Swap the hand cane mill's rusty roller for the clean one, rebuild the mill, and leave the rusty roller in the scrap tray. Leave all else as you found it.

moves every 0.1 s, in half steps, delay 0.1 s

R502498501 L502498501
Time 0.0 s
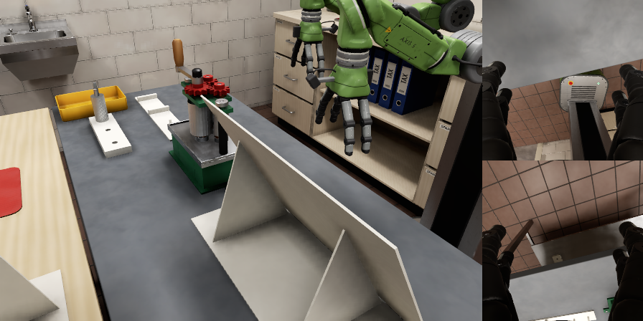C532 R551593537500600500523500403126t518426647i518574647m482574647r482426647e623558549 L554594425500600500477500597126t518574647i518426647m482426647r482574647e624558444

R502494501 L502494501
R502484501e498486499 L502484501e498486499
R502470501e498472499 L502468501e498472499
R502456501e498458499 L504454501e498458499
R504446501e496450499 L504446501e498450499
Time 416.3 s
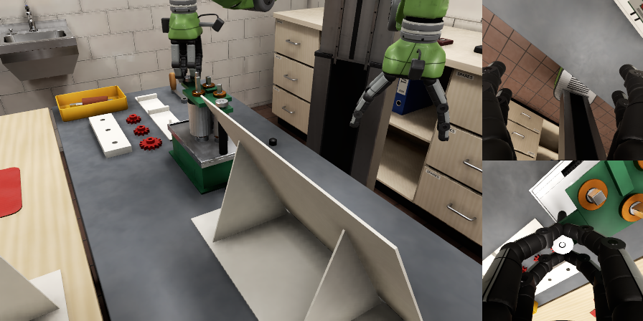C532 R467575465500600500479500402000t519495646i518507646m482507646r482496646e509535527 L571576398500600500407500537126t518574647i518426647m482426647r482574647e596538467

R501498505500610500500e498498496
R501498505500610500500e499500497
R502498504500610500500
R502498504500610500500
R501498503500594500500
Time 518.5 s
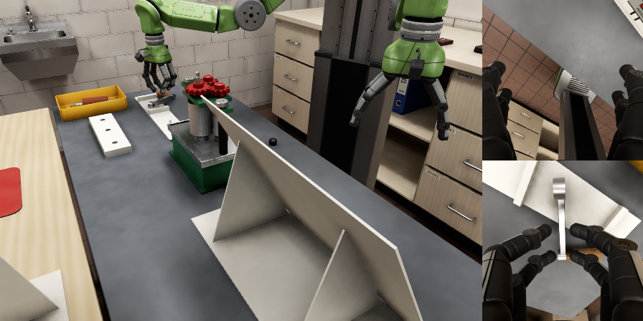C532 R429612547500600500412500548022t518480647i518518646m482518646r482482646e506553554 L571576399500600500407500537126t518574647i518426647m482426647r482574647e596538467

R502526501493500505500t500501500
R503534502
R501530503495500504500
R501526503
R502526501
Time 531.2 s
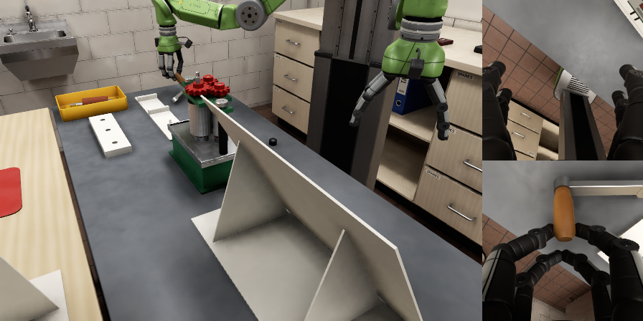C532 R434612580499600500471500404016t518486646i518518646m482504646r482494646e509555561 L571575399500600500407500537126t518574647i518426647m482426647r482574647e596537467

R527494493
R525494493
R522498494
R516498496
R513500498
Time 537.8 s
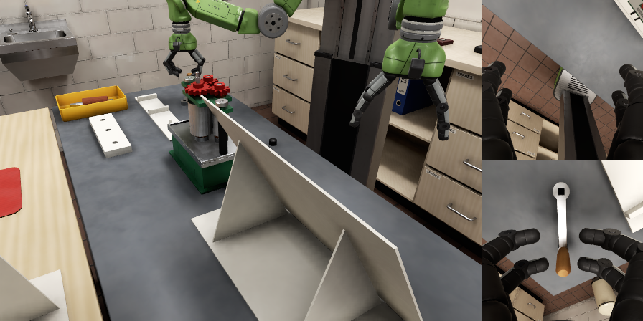C532 R449606560500600501400500508040t518470632i518526630m482526630r482475630e525559557 L571576399500600500407500537126t518574647i518426647m482426647r482574647e596537467

Rt500507499i500495500m500495500
Rt500505499
Rt500501498i500496498m500496498r500503498
Rt500504497i500492496m500492496r500508496
Rt500499500i500499500m500499500r500501500
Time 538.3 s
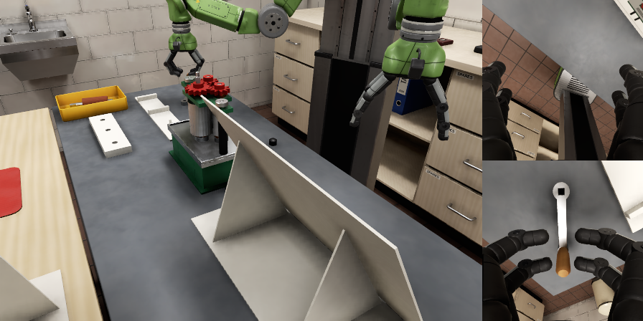C532 R449606560500600501400500508023t518479629i518519629m482519629r482481629e525559557 L571576399500600500407500537126t518574647i518426647m482426647r482574647e596537467

Rt500502500i500496499m500496499r500504499
R500504500t500499502i500504502m500504502r500496502
R501522498
R503542499
R502552501499498502500
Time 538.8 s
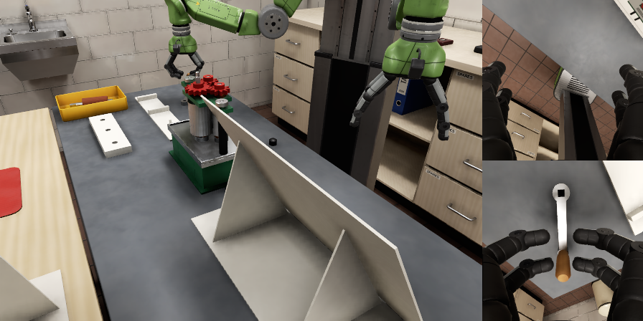C532 R449609559500600501400500508024t518480631i518519630m482519630r482481630e525560556 L571576399500600500407500537126t518574647i518426647m482426647r482574647e596537467

R502554501
R502554501
R502550501
R502546501
R502538501
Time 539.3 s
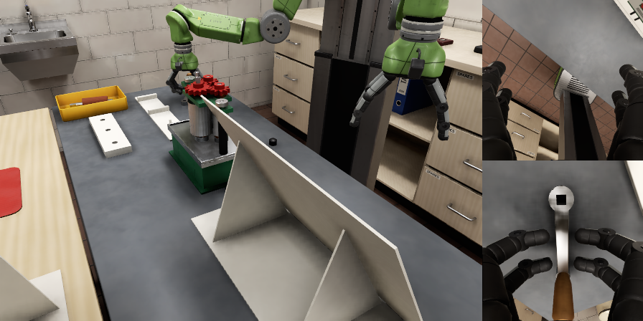C532 R449623559500600500400500507025t518479631i518520630m482520630r482480630e526564556 L571576399500600500407500537126t518574647i518426647m482426647r482574647e596537467

R502520501
R502504501
R501498503
hold
hold
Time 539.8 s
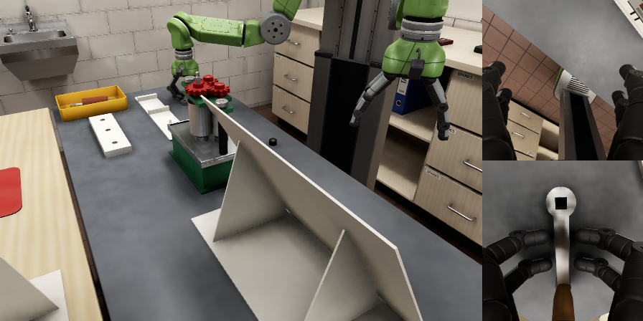C532 R449627559500600500400500507025t518479631i518520630m482520630r482480630e527564556 L571576399500600500407500537126t518574647i518426647m482426647r482574647e596537467

Rt500502500
Rt500507500i500495500m500496500r500504500
hold
Rm500495500r500504500
Rt500502500i500495500m500495500r500504500
Rt500497500i500495500m500496500r500504500
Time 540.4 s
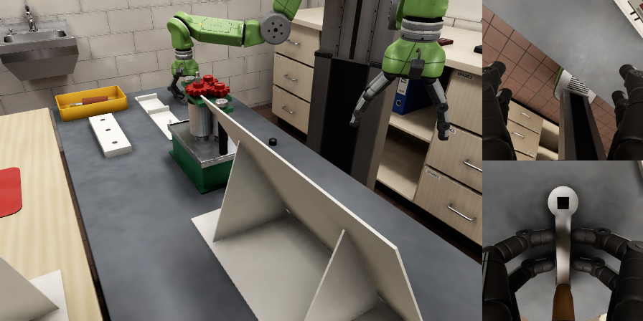C532 R449627559500600500400500507014t518486631i518516630m482516630r482483630e527564556 L571576399500600500407500537126t518574647i518426647m482426647r482574647e596537467

Ri500501500m500495500r500504500
Rt500500499i500499499m500499500r500501500
R502500501t500508496i500490494m500490494r500510494
Rt500514492i500480488m500482488r500519488
Rt500516490i500477484m500477483r500524483
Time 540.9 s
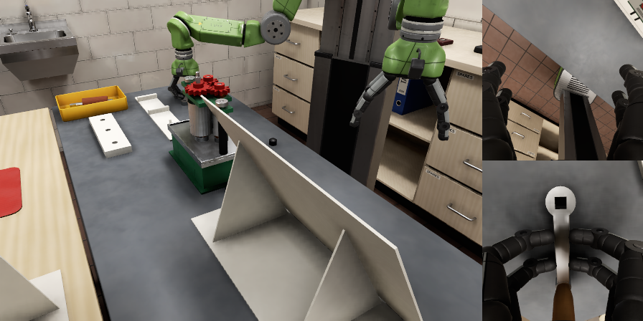C532 R449627559500600500400500507011t518486630i518513629m482513630r482486630e527564556 L571576399500600500407500537126t518574647i518426647m482426647r482574647e596537467

Ri500478485m500478485r500523485
Rt500514491
Rr500522485
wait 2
R502494501
R502484497
R504464477500498500500
R506444453500496500500
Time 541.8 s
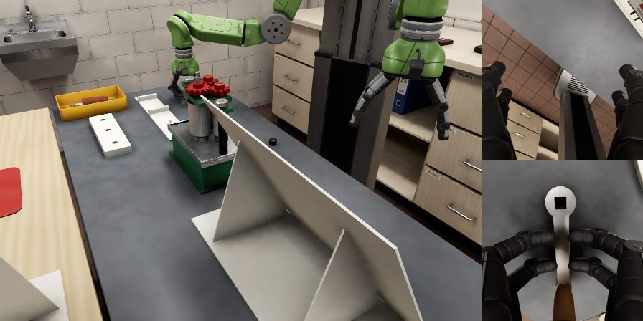C532 R449624557499600500400499507011t518486630i518513629m482513630r482486630e527564556 L571575399500600500407500537126t518574647i518426647m482426647r482574647e596537467

R511434428498494499500
R513434413498492499500
R514436407501492498500
R513436406501494498500
R514436404498494499500
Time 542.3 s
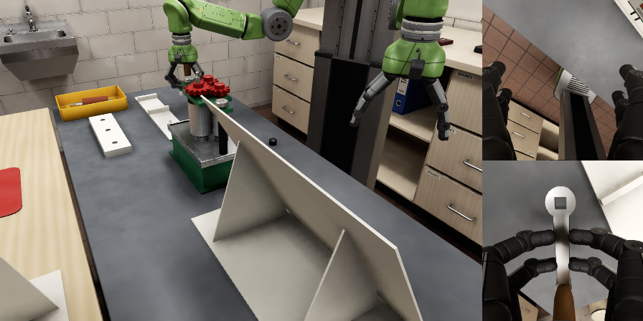C532 R452609538499600501400499501011t518486630i518513629m482513630r482486630e526562556 L571576399500600500407500537126t518574647i518426647m482426647r482574647e596537467

R514436404498492499500
R515436405498492499500
R515436405498492499500
R520436405498494499500
R526436407499494497500
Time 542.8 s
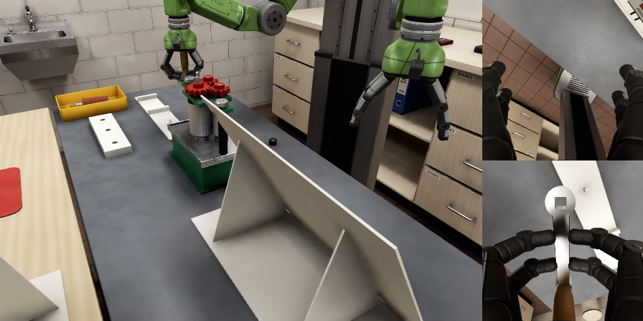C532 R456591510499600500400499494011t518486630i518513629m482513630r482486630e518554549 L571576399500600500407500537126t518574647i518426647m482426647r482574647e596537467

R533436411498492499500
R538434413498492499500
R542434415498492499500
R544436415498492499500
R544438415498494499500
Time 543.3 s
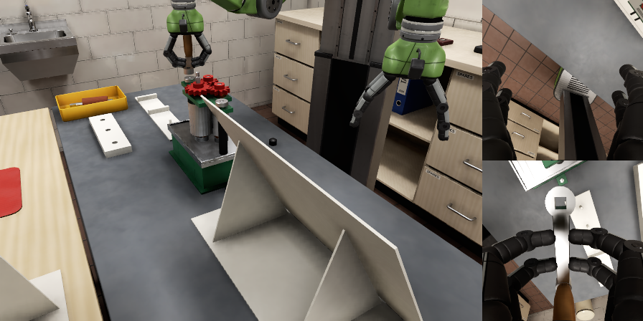C532 R465576488500600500401500488011t518486630i518513629m482513630r482486630e515543542 L571576399500600500407500537126t518574647i518426647m482426647r482574647e596537467

R544440412498494499500
R546452409498492499500
R546466409500492500500
R540482422500494500500
R531492442497496501500
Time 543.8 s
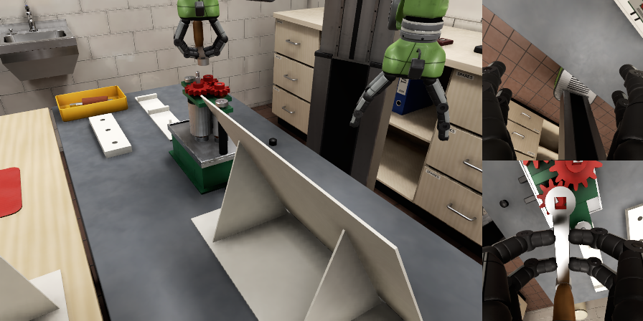C532 R476564464500600501402500482011t518486630i518513629m482513630r482486630e512529528 L571576399500600500407500537126t518574647i518426647m482426647r482574647e596537467

R517500471
R507500492
hold
hold
R498498503
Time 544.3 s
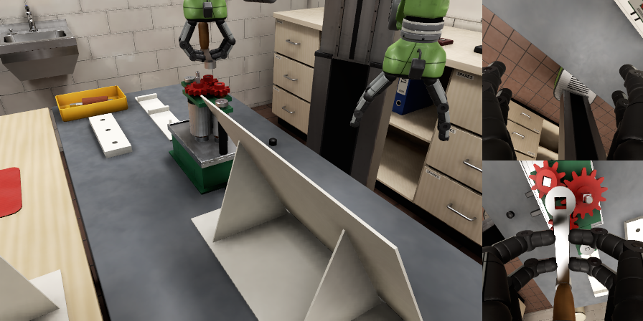C532 R480564458500600500402500480011t518486630i518513629m482513630r482486630e512529523 L571576399500600500407500537126t518574647i518426647m482426647r482574647e596537468

hold
R498498503
R497498505
hold
hold
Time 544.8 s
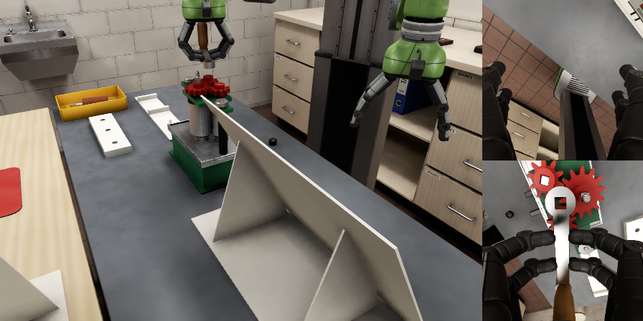C532 R479564458500600500402500480011t518486630i518513629m482513630r482486630e512529523 L571576398500600500407500537126t518574647i518426647m482426647r482574647e596537468

R501498503
hold
R491500499500498500500
R476500498500496500500
R468502495500496500500
R470506496500496500500
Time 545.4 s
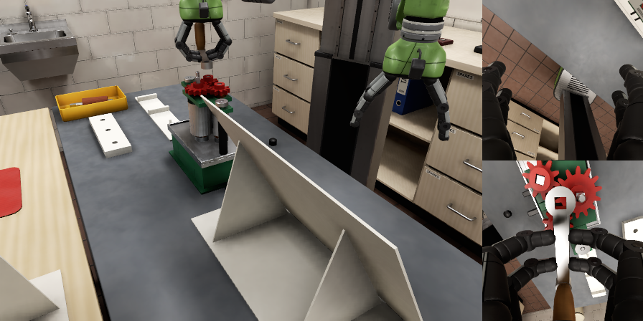C532 R477564458500600500402500479011t518486630i518513629m482513630r482486630e511529522 L571576399500600500407500537126t518574647i518426647m482426647r482574647e596537468

R478506499t501515490r500522486
hold
hold
hold
hold
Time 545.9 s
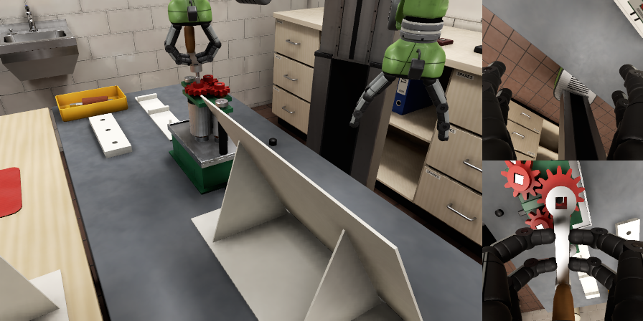C532 R472565457500600500403500477011t520486630i518513629m482513630r482486630e508530520 L571576399500600500407500537126t518574647i518426647m482426647r482574647e596537468

hold
R503498502
hold
hold
hold
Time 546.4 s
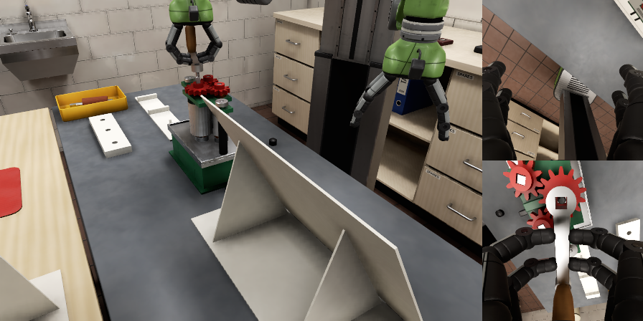C532 R472565457500600500403500477011t520486630i518513629m482513630r482486630e508530520 L571576399500600500407500537126t518574647i518426647m482426647r482574647e596537468

hold
R500498504
R498500503
R499504502
R501506503
R501508503
R501508503
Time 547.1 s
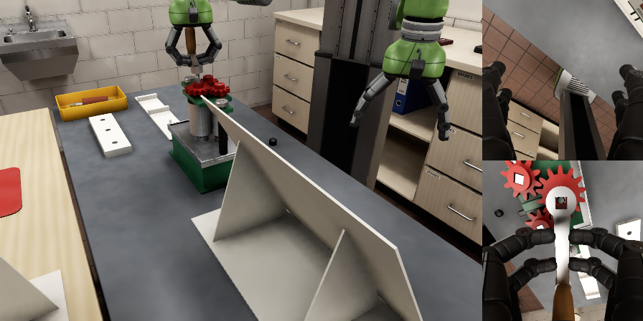C532 R472566457500600500403500477011t520486630i518513629m482513630r482486630e508531520 L571576399500600500407500537126t518574647i518426647m482426647r482574647e596537468

R501508503
R501508503
R501508503
R501508503
R501508503
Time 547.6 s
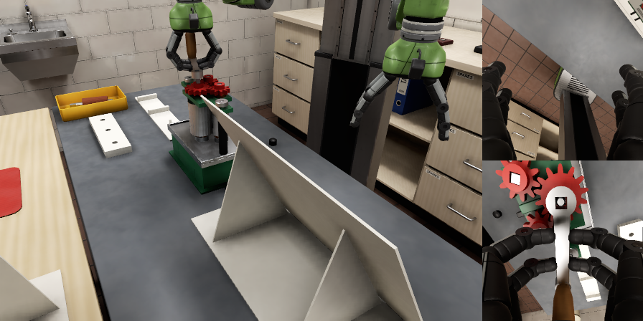C532 R472569457500600500403500477011t520486630i518513629m482513630r482486630e508533520 L571576399500600500407500537126t518574647i518426647m482426647r482574647e596537468

R501508503
R501508503
R501508503
R501508503e498500499
R501506503e500496500
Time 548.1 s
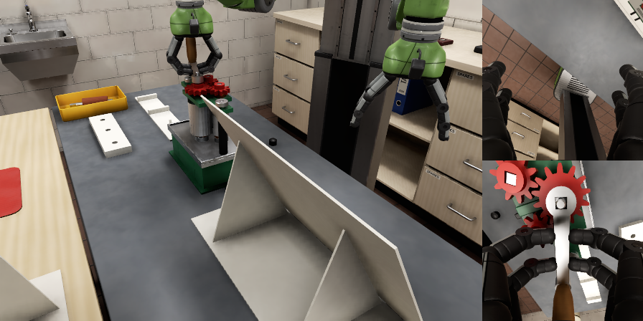C532 R472572457500600500403500477011t520486630i518513629m482513630r482486630e508535520 L571576399500600500407500537126t518574647i518426647m482426647r482574647e596537468

hold
hold
hold
Rt499512492i501482490m501483490r501517490
Rt499504498i500493497m500494497r500507497
Rt500499500i500500501m500501500r500500501
